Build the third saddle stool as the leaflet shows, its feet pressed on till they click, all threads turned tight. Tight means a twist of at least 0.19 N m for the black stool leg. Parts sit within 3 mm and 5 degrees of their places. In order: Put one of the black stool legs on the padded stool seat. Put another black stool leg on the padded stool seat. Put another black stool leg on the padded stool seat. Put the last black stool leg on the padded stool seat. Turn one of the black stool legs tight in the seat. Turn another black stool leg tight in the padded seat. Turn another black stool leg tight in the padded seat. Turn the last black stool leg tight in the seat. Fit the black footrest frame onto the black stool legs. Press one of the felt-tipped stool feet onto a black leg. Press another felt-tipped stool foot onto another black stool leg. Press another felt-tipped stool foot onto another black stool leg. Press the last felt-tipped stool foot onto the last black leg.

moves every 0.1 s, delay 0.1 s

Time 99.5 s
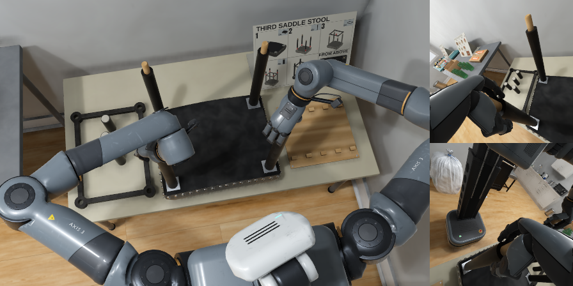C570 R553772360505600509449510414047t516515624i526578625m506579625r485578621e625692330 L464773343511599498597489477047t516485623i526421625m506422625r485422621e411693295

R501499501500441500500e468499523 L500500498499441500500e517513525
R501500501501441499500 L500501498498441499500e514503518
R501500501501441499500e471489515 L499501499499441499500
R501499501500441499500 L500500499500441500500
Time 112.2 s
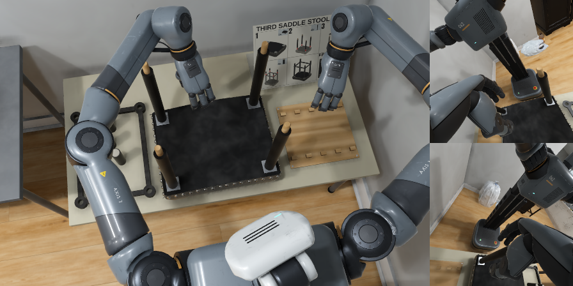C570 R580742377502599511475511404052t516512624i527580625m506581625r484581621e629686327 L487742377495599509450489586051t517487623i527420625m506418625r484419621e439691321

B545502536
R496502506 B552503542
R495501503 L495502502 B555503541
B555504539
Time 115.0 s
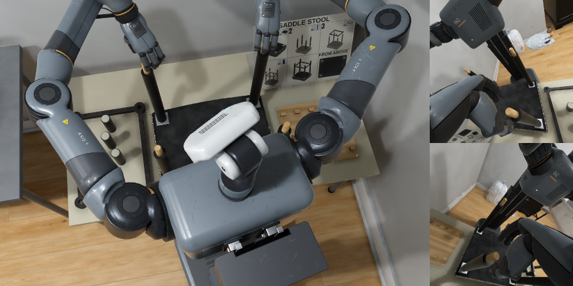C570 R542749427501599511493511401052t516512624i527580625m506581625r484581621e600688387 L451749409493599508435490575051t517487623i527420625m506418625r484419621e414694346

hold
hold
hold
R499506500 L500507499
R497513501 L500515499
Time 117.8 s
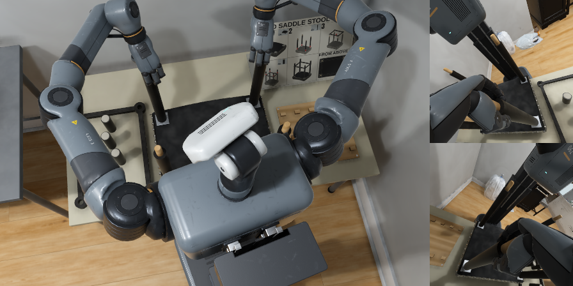C570 R541771428502599510481510402030t516525623i526572625m506572625r486566621e597696390 L450773409496599510454489588030t516476624i526431625m506428625r486437621e416705348

R501500500501529499500e514495490 L500500501500557502500
R500500500500529499500 L500500501500557501500
R500500500500529500500 L501500501500557501500
R501500500501529500500 L501500501500557501500
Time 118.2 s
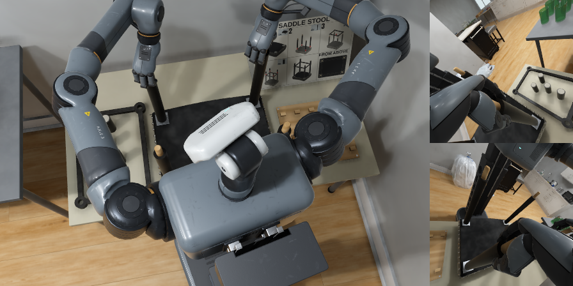C570 R541771428507599507437510423030t516525623i526572625m506572625r486566621e605695385 L451773410505599509544489589030t517476624i526431625m506429625r486437621e425698354

R501500500501529500500 L501500500501557501500e496475495
R500500500501529500500 L501499500501557501500
R500500500501529500500 L501499500500557500500
R500500500501528499500 L502499500500557500500
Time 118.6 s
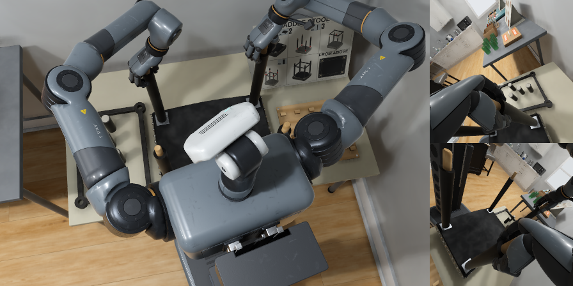C570 R541771427509599505413510452030t516525623i526572625m506572625r486566621e610694380 L451773410510599504593489536030t517476624i526431625m506429625r486437621e423690352

R500500500500528499500 L502499500500557501500
R501501500500529500500 L502499499500557501500
R501501500501529500500 L502499499500557500500
R501501500501529499500 L501499499500557500500e473490472
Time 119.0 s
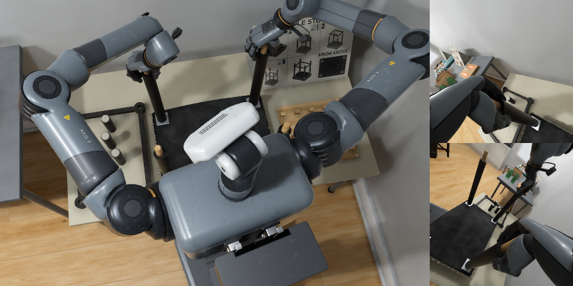C570 R541771427510600500401510493030t516525623i526572625m506572625r486566621e615691374 L452773410509599495588490454030t517476624i526431625m506428625r486437621e415683345

R501501500500528499500 L501499498500557500500
R501501500500528499500 L501499498500556500500
R501501500500527499500 L501499498500554499500e478501473
R501501500500525499500 L500499498501548499500
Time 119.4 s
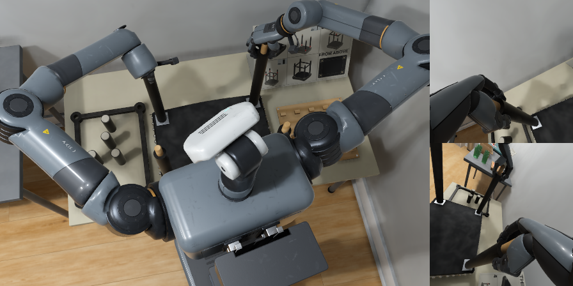C570 R541771427509599496408510539031t516525623i526572625m506572625r486566621e619687367 L452773409501599489516489402030t516476624i526431625m506428625r486437621e403681331

R501501500500522499500 L500499499501542500500
R501501500500519499500 L500499499501537500500
R501501500500512499500 L499499500501524499500
L499498500500509499500
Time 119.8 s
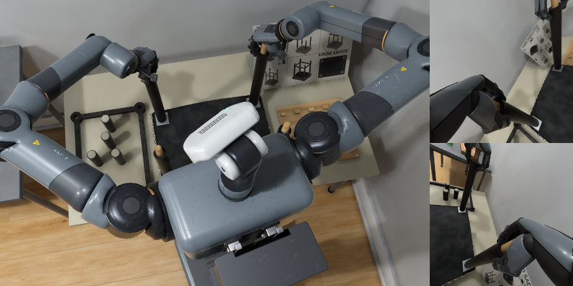C570 R541771427508600494422510562031t516525623i526572625m506572625r486566621e620686366 L452773409496600491465490407030t516476623i526431625m506428625r486437621e397687325

hold
R502501500499500500500t504521494
hold
R501501500
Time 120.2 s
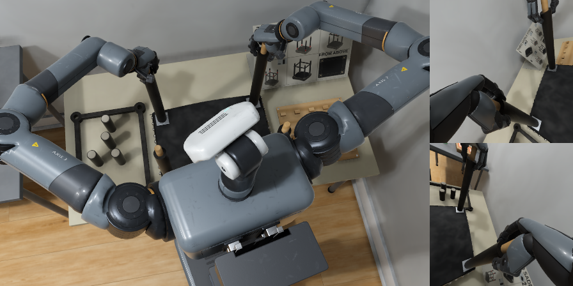C570 R541771427507600494422509562031t517525623i526572625m506572625r486566621e620686366 L452773409497599491464490407030t516476623i526430625m506428625r486437621e397687325

Rt502517496i499489498m500493498 Lt503482495i499513497m500507498
R501501500499497499500t501507498i500496499m500497499 L500499500500497500500t501493499i500505499m500503499
R501501499499493499500t500499500i500501500m500501500 L500499500500493500500t500501500i500499500m500499500
R500501499499481500500i500501500r500502500 L500499500499482500500t500501500i500499500m500499500r500498500
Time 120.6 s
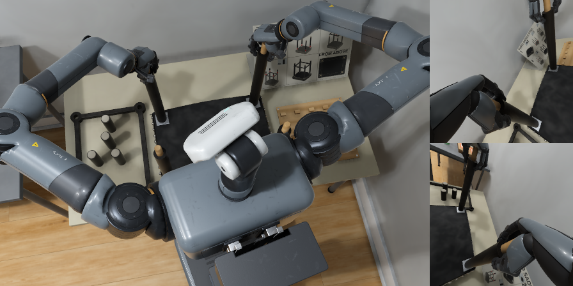C570 R541771427508599494420510558033t518524623i526573625m506572625r486566621e620686366 L452773409497600491468490406032t516477624i526430625m506427625r486437621e397686325

R500501499499469500500t499498500i500501500m500502500r500503500 L500499500499470500500t500501500i500498500m500498500r500497500
R499500499500463501500t499498500i500502500m500502500r500503500 L500500501500463500500t500502500i500498500m500498500r500497500
R499500499500457501500t500494500i500505500m500505500r499506500 L499500501500457500500t500505500i500495500m500495500r499494500
R499499499500450500500t500493500i501505500m500506500r499510500 L499500500500450500500t500507500i501494500m500495500r499489500
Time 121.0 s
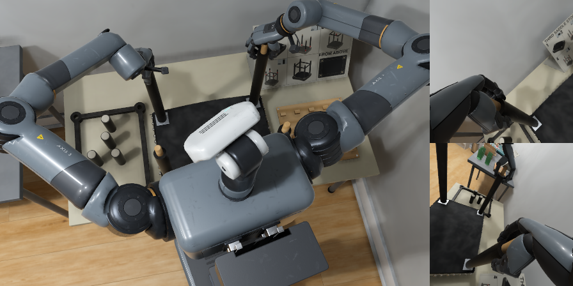C570 R541771427511599499401511509039t517521623i526576625m506576625r485570621e618690371 L452773409503599490520489403038t516480624i526426625m506424625r486433621e403680330

R500499500500446501500i500502500m500503500e480511526 L499500501500446500500m500498500r499489500
R500500501500443501500m500500499 L499500501500443500500
R500499501500441500500m500499500r500501500 L500500500499441500500t501501500
R501499501500441500500m500499500 L500501499499441499500i500501500e528509528
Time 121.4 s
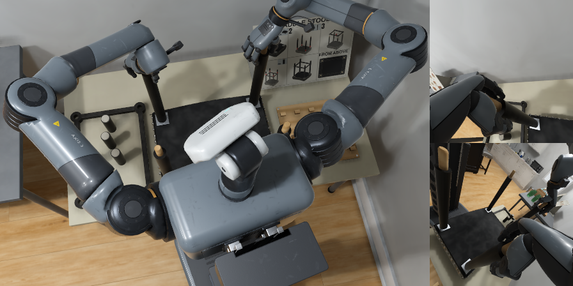C570 R541771427507599507427510432046t517516623i526578625m506579624r485578621e608695382 L451773410509599495586490450047t516485624i526421625m506421625r485422621e413681342

R501499501500442500500 L500501498499441499500
R500499501500442500500 L499500498499441500500
R500499501500441499500e472499517 L500501498499441500500
R500500501500441499500 L500501499500441499500
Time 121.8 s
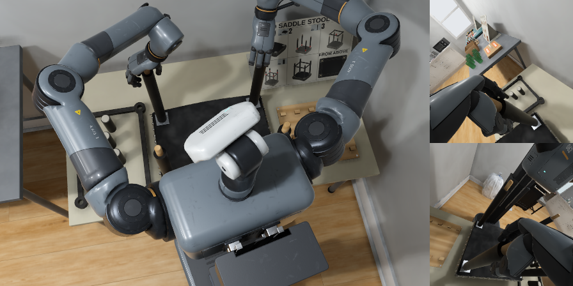C570 R541771427499600510494510401046t517515623i526578625m506578624r485578621e599697389 L451773410510599503596489525046t517485624i526422625m506422625r485422621e421686349

R500499501500441499500 L500501499500442499500
R501499501501441500500e487489505 L500500499500442499500
R501499501501441500500 L500500498500442500500
R500500501500442500500 L500500498500442500500
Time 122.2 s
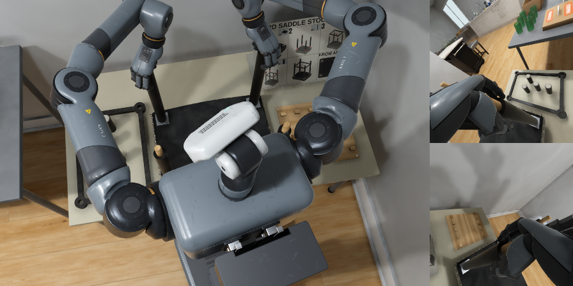C570 R541771427491599507573511432046t517515623i526578625m506578624r485578621e591694393 L451773410505599510542489590046t517485624i526422625m506422625r485422621e425696353

R500500501500441500500 L500500499500442499500
R500500501500441500500 L500500500500442499500
R499499500500442500500 L500500499500442500500
R499500499500442501500i500499500r500499500 L500500499501441500500t500499500i500502500m500502500
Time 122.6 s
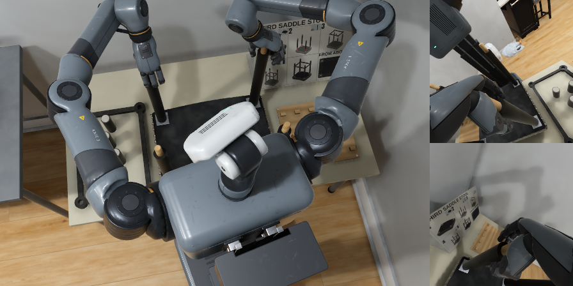C570 R541771428490599498598511514046t517515623i526578625m506578624r485578621e593689391 L451773409496599509458490590046t517485624i526422625m506422625r485422621e420703351

R500500499499442501500t500505500i500495500m500495500r500495500 L500499499501441499500t500495500i499507500m500506500r500505500
R500500499499442500500 L501499499501442499500
R499500499499442501500i499495500m500495500r500495500 L501499500501442499500t500495500i499507500m500506500r500505500
R500501499499442501500t500504500i499495500m500495500r500495500 L501500500501441499500t500496499i499508499m500506499r500505500
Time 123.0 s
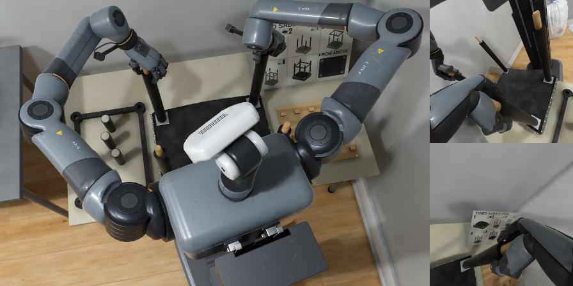C570 R540771427495599491552511585038t517519623i526574625m506574624r485574621e605685383 L451773409489599502404489525037t517481624i526428625m506427625r485426621e407705340

R500501499499445501500i499495500m500495500r500495500 L501499501501444499500t500496500i500503499m500502499r500505500
R500500499499449501500t500504500i500499500m500495500r500495500 L500499501501450500500t500501500i500504499m500502499r500505500
R499500500499461502500t500499500i500498499m500499500r500495500 L499499501501462500500t501491499i499507499m500504499r501508500
R499500500500497501500t500508498i499492498m500498499e501497498 L499500500502496500500t501482496i499512497m500507498
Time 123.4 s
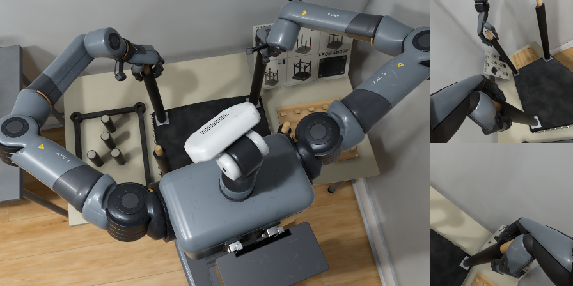C570 R541771427504599490471511595033t517522624i526573625m506570625r486567621e617684369 L452773409491599493417489445032t517479624i525431625m506429625r486433621e396698327

R499500499500531500500t501517496i499487497m500496498e489496513 L498500499501530500500t502476494i499515496m500508498
R499500500500548500500t502522494i499484496m500493497 L497500500500548500500t501483496i499512497m500506498r500501500
R500500501501555500500 L498500500501554500500t501483496
R501499501501557499500m500492498r500499500 L499500500501556501500t501481495i499514496m500508498
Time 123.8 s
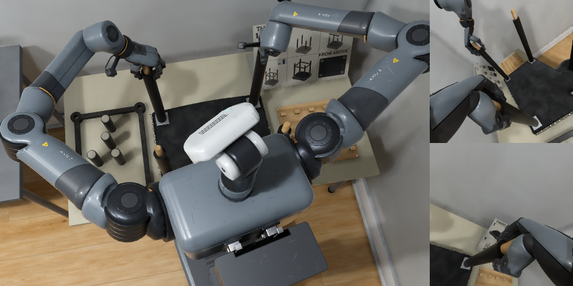C570 R540771427497599490529511595030t515524623i526572625m506570624r486565621e611684377 L451773409490600500400490500030t517477623i525432625m506429625r486438621e401705334

R501499501501557499500t505521494i499484496 L499500501501556501500t501479494i499515495
R500499502501557499500e469505527 L499500501500556501500
R501498501500557499500 L499500501500557502500i499515496
R501498501500556499500 L500500501501557502500t502479494
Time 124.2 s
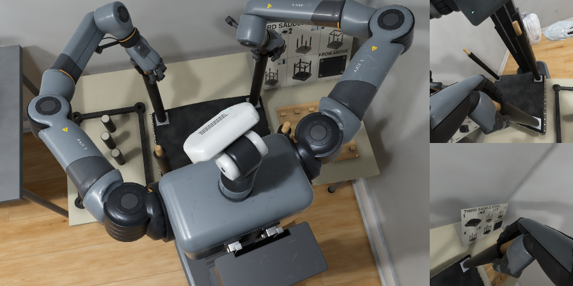C570 R540772427490599494585511552030t515524623i526571625m506569625r486564621e601686386 L451773409493600507425490566029t517477623i525432625m506429625r486438621e410706343

R501498501501556499500 L500500501501556501500
R501498501501556498500 L501500501500556501500
R501498501501556498500e488511508 L501500501500556502500
R501498501501557499500 L501500501501556502500e512479506
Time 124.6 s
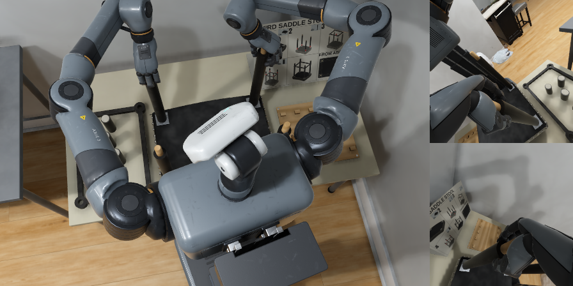C570 R540772427490599503596511473030t515524623i526571625m506569625r486564621e592691392 L450773409501599510497490599029t517477623i525432625m506430625r486437621e422703352

R501498501501557499500 L502500501501557502500
R502498500500556499500 L502500500501557501500
R502498500500556500500 L502500500500557501500
R502498500501557500500t506522494e516502492 L502500500500556501500
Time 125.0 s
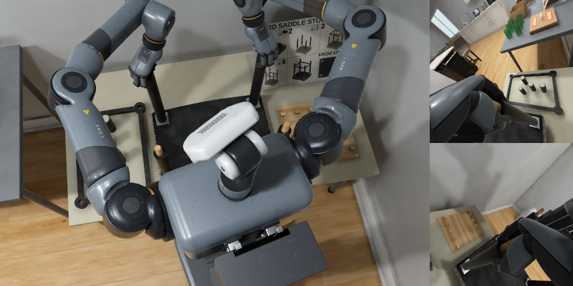C570 R540772427495599509545510412030t515524623i526571625m506569625r486564621e592696393 L450773410508599507571489569029t518477623i525432625m506430625r486437621e424695353

R502498500500557499500 L503499499501556501500
R502498499500556499500 L502499499501557501500
R502498499500556499500 L502499499500557501500
R502498499500556500500 L502499498500556501500
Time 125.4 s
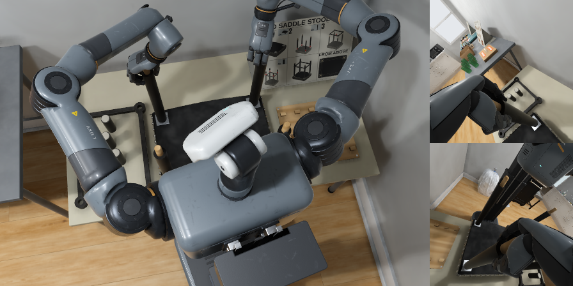C570 R540772427505599510456511411030t516524623i526571625m506569625r486564621e602697387 L451773410510599498598489484029t518477623i525432625m506430625r486437621e417685347

R501498498500557500500 L502499498501556500500
R501498498500557500500 L502499498501557500500e475489473
R501499498500556500500 L502499497500557500500
R501499498499555500500 L501499497500555501500
